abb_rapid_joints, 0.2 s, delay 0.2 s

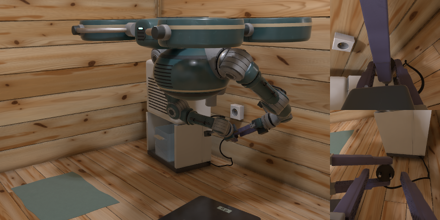R joints 50 11 -71 42 -60 69 -84, 324 51 271, -29 81 -51, 94 15 -30, 56. L joints 15 5 -81 88 -47 -102 36, 316 70 259, 80 40 -44, -16 -57 -81, 34. Torso joints 11. Camera -902 -1034 782, 58 78 -24, 80 -60 -1
T_ROB_R: MoveAbsJ [49.9,10.7,-70.7,41.7,-60.1,69.4,-83.9], vmax, fine, tool0;
T_ROB_R: g_MoveTo 56.0;
T_ROB_L: MoveAbsJ [14.8,4.6,-80.6,88.2,-46.9,-102.2,36.3], vmax, fine, tool0;
T_ROB_L: g_MoveTo 34.0;
Set_torso [11.1];

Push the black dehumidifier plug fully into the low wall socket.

T_ROB_R: MoveAbsJ [49.3,7.6,-71.1,38.8,-60.7,68.0,-85.0], vmax, fine, tool0;
T_ROB_L: MoveAbsJ [14.8,4.8,-80.6,88.3,-46.7,-102.1,36.0], vmax, fine, tool0;
T_ROB_L: g_MoveTo 0.2;
